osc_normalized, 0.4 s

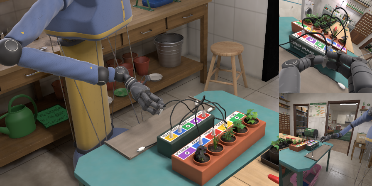R 698 -471 926, 88 -13 -45, 4 -94 35, 6, tips 0 -16 159, 15 12 160, -15 13 161. Base. Camera 1500 -1843 1878, -49 73 -47, 85 52 -7

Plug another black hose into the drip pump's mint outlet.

[0.131, 0.158, 0.006, 0.136, -0.409, -0.231, 1.00, 0.000, 0.000, 0.000, 0.000, 0.000, 0.000, 0.000, 0.000, 0.000, 0.000, 0.000, 0.000]
